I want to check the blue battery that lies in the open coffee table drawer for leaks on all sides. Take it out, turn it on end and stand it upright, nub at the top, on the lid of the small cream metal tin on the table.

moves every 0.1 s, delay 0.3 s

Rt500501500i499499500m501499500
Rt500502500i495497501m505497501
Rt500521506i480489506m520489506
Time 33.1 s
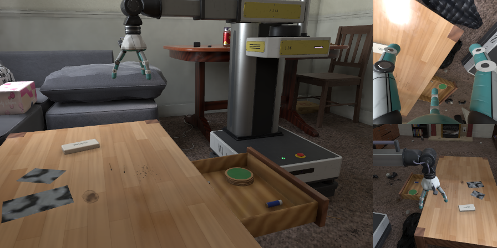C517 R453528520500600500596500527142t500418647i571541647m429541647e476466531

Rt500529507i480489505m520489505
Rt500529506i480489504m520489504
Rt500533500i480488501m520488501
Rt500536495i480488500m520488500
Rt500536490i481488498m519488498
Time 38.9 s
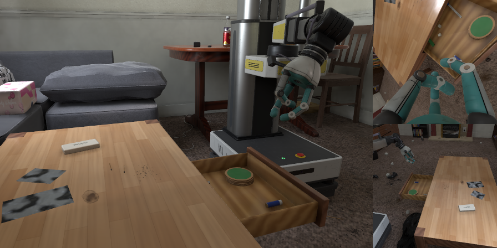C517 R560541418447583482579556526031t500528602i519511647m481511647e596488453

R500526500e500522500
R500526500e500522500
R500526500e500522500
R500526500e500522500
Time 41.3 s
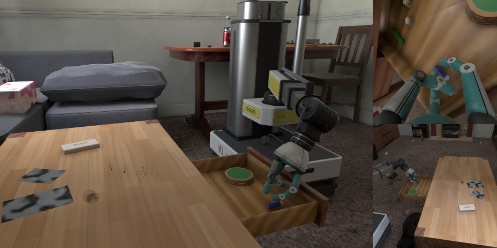C517 R560597418445582482578558526031t500528602i519511647m481511647e597546454

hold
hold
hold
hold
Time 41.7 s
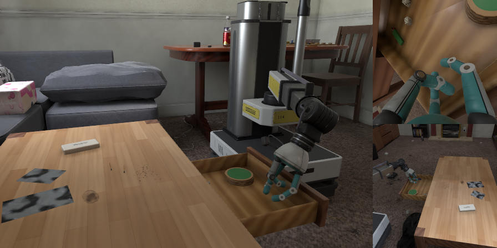C517 R560597418445582482578557526031t500528602i519511647m481511647e597547454

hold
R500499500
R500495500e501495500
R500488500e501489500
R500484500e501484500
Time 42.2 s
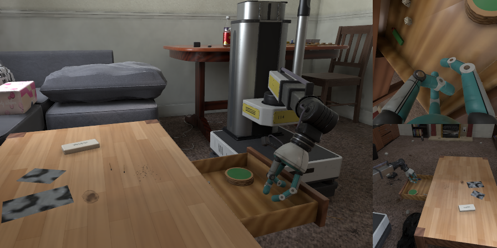C517 R560597418445582482578557526031t500528602i519511647m481511647e597547454

R500485500e500485500
R500492500
hold
hold
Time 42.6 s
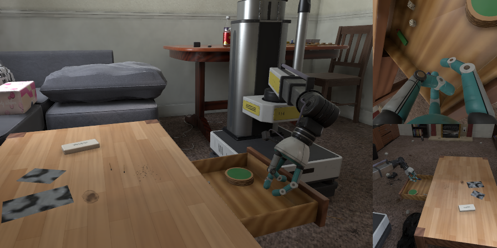C517 R560592418445582482578557526031t500528602i519511647m481511647e597543454

hold
hold
R499500500495503497500
R497501499489507494500
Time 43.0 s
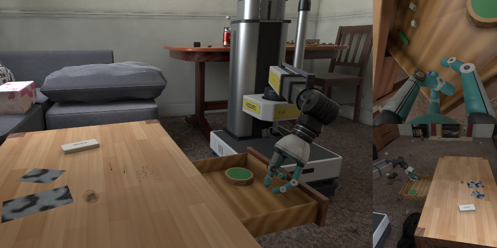C517 R560591418445582482578557526031t500528602i519511647m481511647e597541454

R496503499485511490500
R495504498483513487500
R496504497482514485500
R496504497483515484500
